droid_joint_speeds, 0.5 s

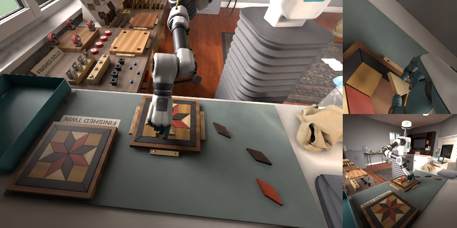R joints -8 69 90 60 -40 14, 439 -587 54, 0 0 -100, 99 -16 1, 18, tips 17 24 107, 17 69 108, 6 45 63, -10 43 56, -22 42 51. Torso joints 269. Base. Camera 759 -602 538, -63 6 -77, 8 100 1

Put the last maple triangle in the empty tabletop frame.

[0.11, -0.21, -0.08, -0.16, -0.07, -0.05, 0.97, 0.000, 0.000, 0.000, 0.000, 0.000, 0.000, 0.000, 0.000, 0.000, 0.000, 0.000, 0.000, 0.000, 0.000, 0.000, 0.000, 0.000, 0.000, 0.000]
